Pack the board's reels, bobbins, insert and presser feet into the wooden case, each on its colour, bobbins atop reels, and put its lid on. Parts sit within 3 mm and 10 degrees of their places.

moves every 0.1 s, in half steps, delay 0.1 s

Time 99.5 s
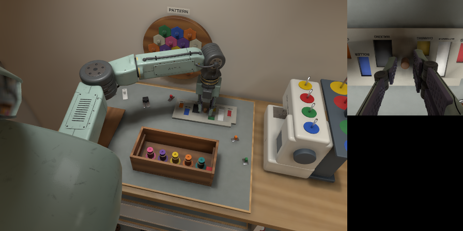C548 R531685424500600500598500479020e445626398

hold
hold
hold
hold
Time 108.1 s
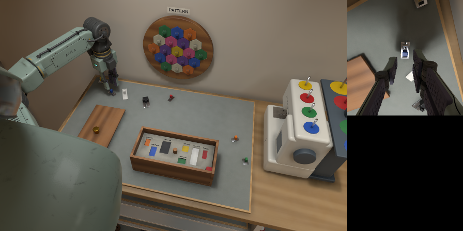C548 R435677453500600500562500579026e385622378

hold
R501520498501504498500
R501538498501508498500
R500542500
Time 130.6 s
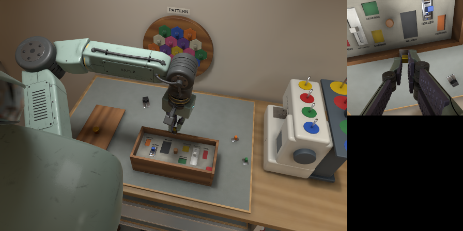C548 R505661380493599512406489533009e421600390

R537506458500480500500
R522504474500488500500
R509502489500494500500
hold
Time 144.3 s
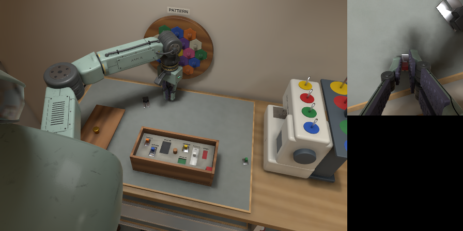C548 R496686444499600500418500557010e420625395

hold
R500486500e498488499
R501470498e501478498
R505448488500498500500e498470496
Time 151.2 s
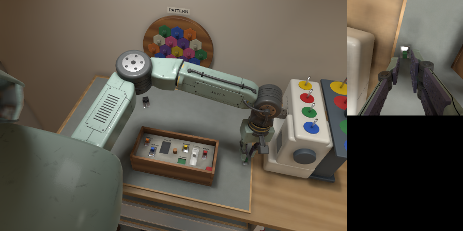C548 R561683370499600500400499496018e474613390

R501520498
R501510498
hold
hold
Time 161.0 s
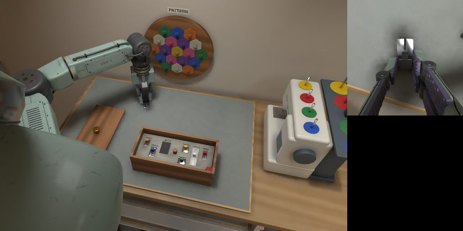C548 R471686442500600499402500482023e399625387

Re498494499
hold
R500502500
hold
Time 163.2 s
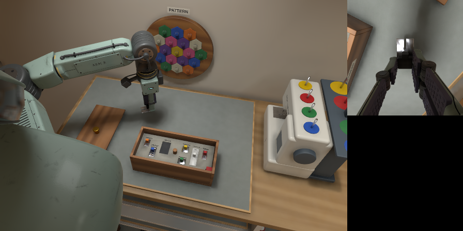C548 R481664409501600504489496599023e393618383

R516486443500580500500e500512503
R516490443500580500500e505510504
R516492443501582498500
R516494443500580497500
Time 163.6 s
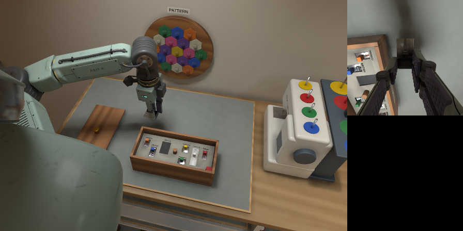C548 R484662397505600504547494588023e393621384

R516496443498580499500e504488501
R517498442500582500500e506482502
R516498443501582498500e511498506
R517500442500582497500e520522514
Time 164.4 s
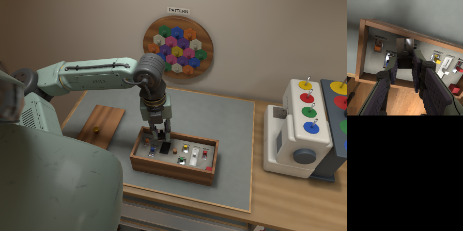C548 R491661373508600496600492494023e400624388

R504506483497524500500e501480498
R502502494498510499500e500488497
hold
R499500502500500500500
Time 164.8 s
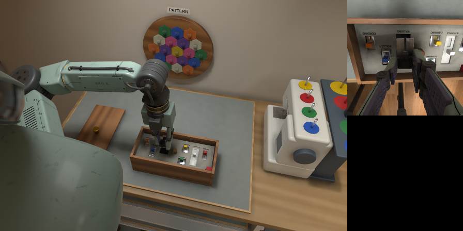C548 R492662370507600494597492477023e400621388

hold
R500504500
R500522497
R501540496
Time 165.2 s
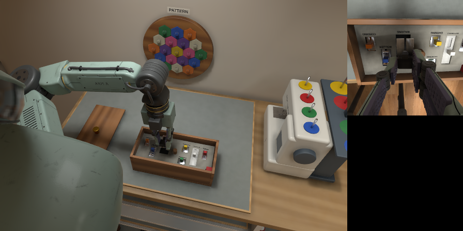C548 R492664370507600494597492477023e400622388

R500538497
R500526500
R499514502
R499508502
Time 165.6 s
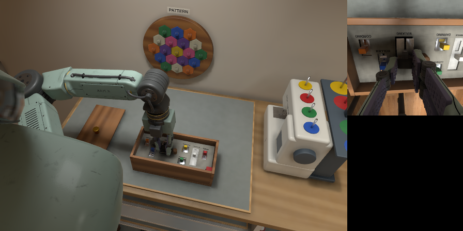C548 R492671370507600494597492478023e399626388

R497504503
R498502506
R499502504505500504500
R500504500508500506500
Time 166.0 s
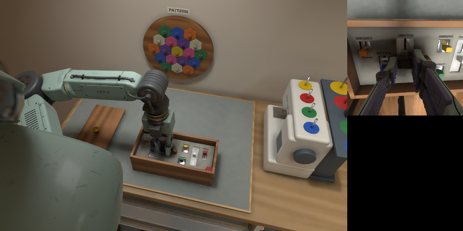C548 R491671371506600495597493477023e399626388

R501506498510500510500
R501506496508500509500
hold
R501500498502500501500
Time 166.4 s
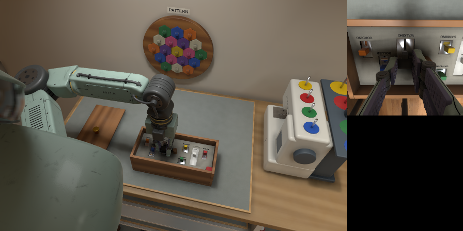C548 R492672370501600500597500477023e404622389

hold
R500500500
R500500500500500500510
R500500500500500500508
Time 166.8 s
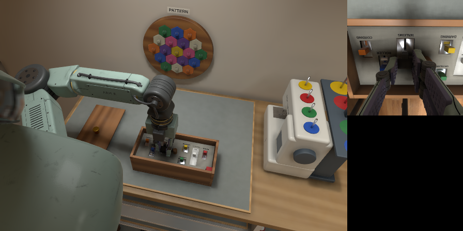C548 R492672370500600500597500477025e404622390

hold
hold
R500498500
R500486500e498488499
R498472499500498500509e497480497
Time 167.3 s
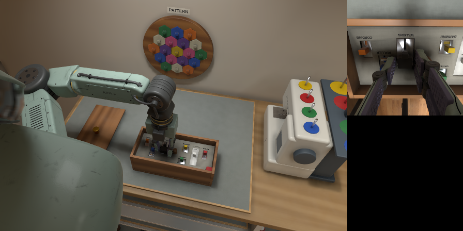C548 R492672370500600500597500477031e404621389

R490452502500492500500e491472492
R478444511500484500500e479472485
R453456523500468500500e447480470
R431478534500452500500e422490454
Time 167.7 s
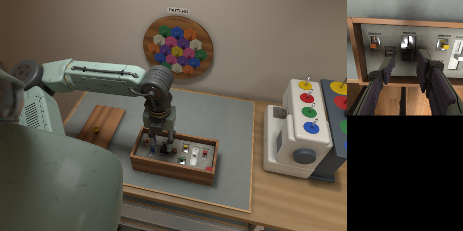C548 R488662371501600501599500486040e398616386

R412496541500438500500e406500438
R402506546499430502500e401508429
R399514547499428502500e406512422
R398518548500426500500e414512416
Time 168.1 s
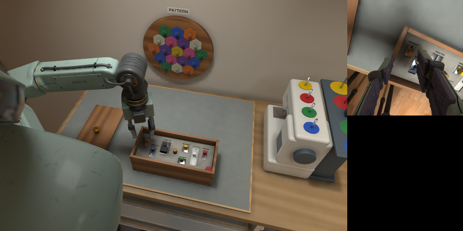C548 R466662381500600500592500538040e378618371

R403524545500430500500e427512419
R402532546502430501500e434518420
R402538546500430503500e445520426
R405540543499432502500e458516432
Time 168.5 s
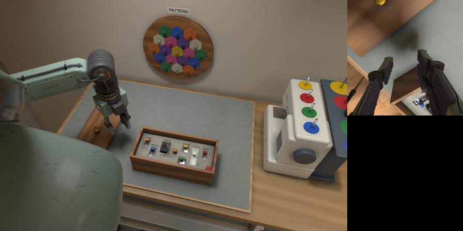C548 R448667390501600501566499575040e364622354

R414538541500438500500e467512439
R424534536502446501500
R448522525502464501500
R470514514502478501500
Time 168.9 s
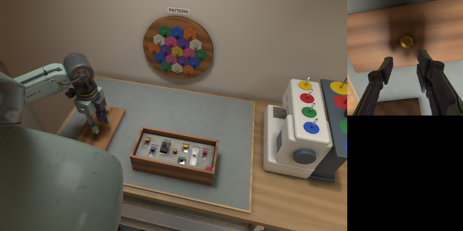C548 R431675397500600500529500596040e358625343

R488506505
hold
R502500501500500500500
hold
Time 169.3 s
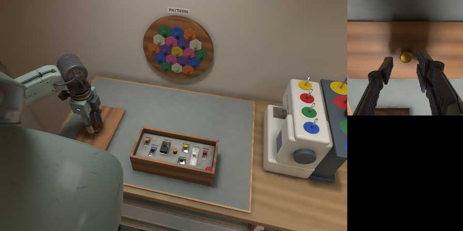C548 R428676398500600500523500597040e358625342

hold
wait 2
R500500503
hold
hold
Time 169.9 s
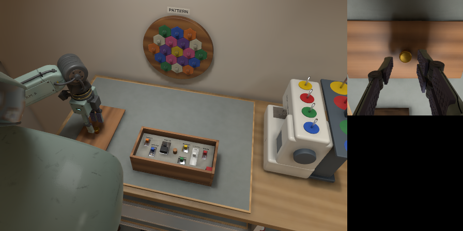C548 R428676399500600500523500597040e358625343

hold
R500520500
R500538500
R500538500
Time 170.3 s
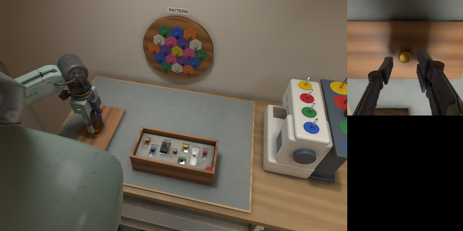C548 R428679399500600500523500597040e358627343

R500524500500500500472
R500514500
R501508498
hold
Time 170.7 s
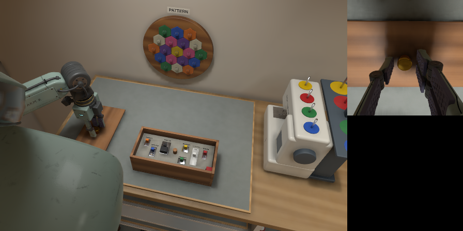C548 R428684399500600500523500597031e358630342

R500500500
hold
hold
hold
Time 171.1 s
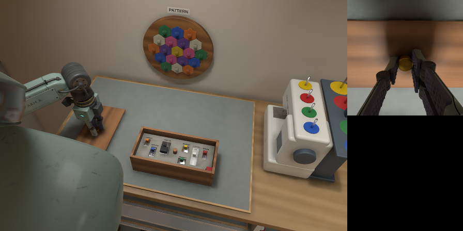C548 R429684399500600500523500597022e358630342

hold
R500486500
R500470500500502500500e502478501
R508446496500506500500e503466505
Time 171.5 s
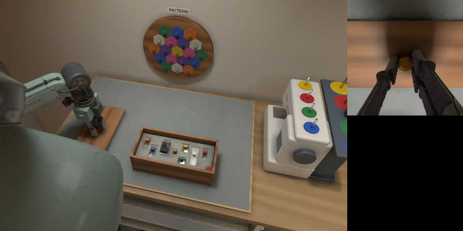C548 R428681399500600500524500597022e358628342

R520428491500512500500e510462516
R541424482500524500500e518460528
R560424474500538500500
R575434466497548500500e532464552
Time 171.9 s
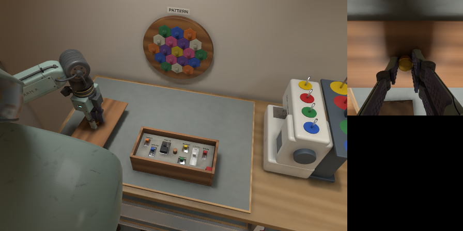C548 R435668396500600500536500593022e361620348

R585446463496552499500e539440550
R591464461496556499500e546440554
R596478459498558499500e553468564
R600490458498562499500e561490576
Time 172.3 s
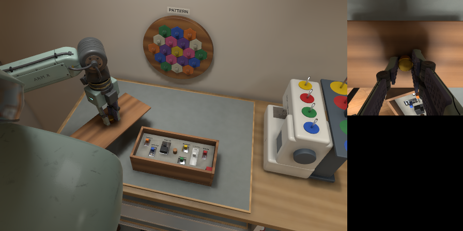C548 R453658389500600498569501573022e371610360

R601496456496564499500e575496582
R602498455496564499500e586494581
R601500456497562500500e594494578
R601500456498562499500e601498573
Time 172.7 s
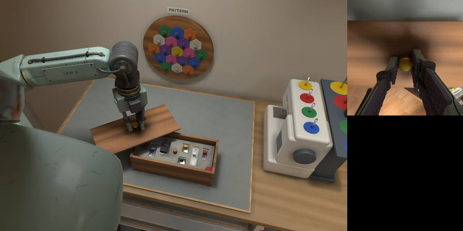C548 R474657380499600496594503534022e388608377

R602502457498562499500e610500567
R591504461497556500500e603500554
R579506464497550500500e597506543
R554506475498534499500e566508526
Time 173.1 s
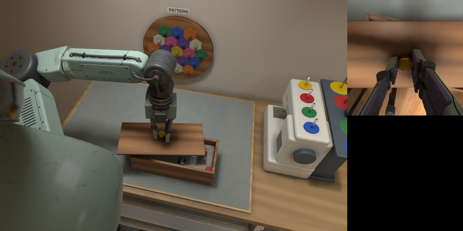C548 R495658371496600496599504491022e411608390

R533506485500522500500e540504515
R514502496e516500506
R506500499e506500502
Re497500500
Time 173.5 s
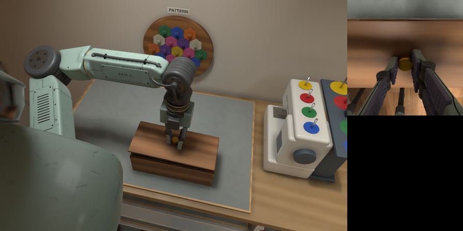C548 R501659368495600496597504477022e417609392

hold
hold
R498504499
R497510497
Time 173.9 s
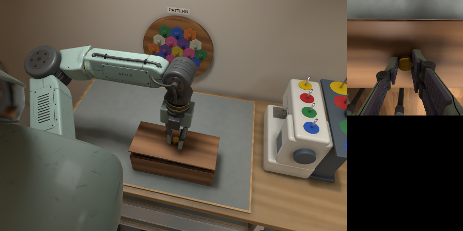C548 R501659368495600496597504477022e416609392

R498512499
R500510500
R503506503
R506502505
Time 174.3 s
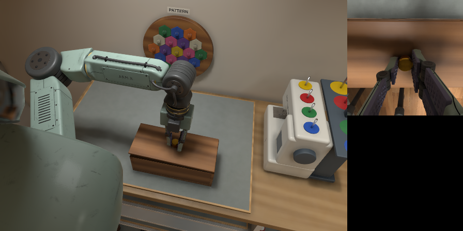C548 R501662368495600496597504477022e416610392

R505502504503500497500
R501506498505500494500
R497508497506500492500
R497508497505500494500
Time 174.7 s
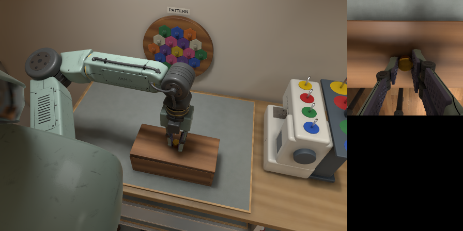C548 R501663368499600500597500477022e415611392

R497504497503500497500
R500500497
hold
hold
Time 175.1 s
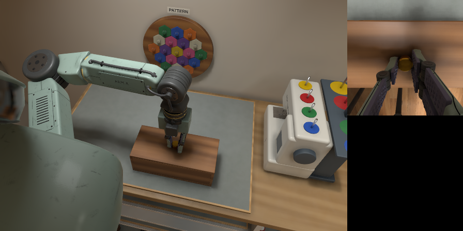C548 R501664368500600500597500477022e414612392

R500500500500500500510
R500500500500500500509
hold
hold
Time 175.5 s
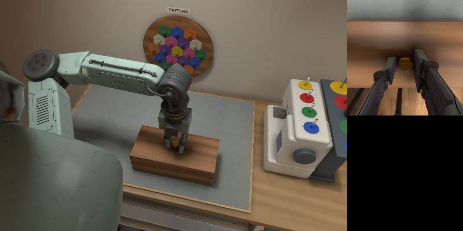C548 R501664368500600500597500477031e414612392

R500498500500500500529
R497488497e495488496
R492472494e492480494
R486448486e488472490
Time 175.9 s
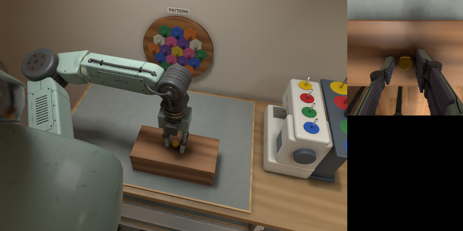C548 R500661367500600500597500477043e413610391

R480428481e486466486
R477420478e487464484
R477426478e489468485
R483448483e493478489
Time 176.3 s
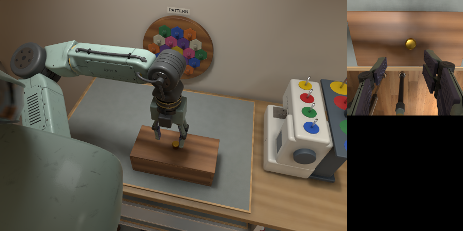C548 R495644362501600501597499477060e410602388

R490470490e497486495
R497488497
R500496500
hold
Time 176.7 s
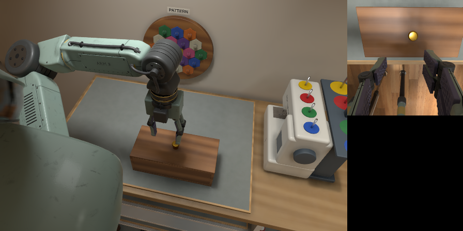C548 R495641362500600500597500477060e410601387

hold
hold
hold
hold
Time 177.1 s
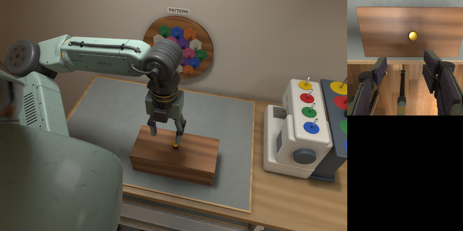C548 R495641362500600500597500477060e410601387

hold
hold
hold
hold
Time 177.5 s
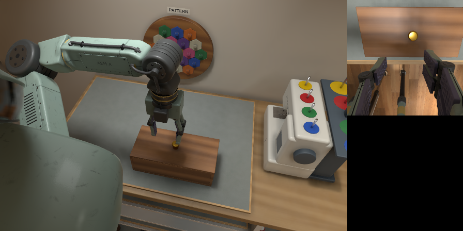C548 R495641362500600500597500477060e410601387

done
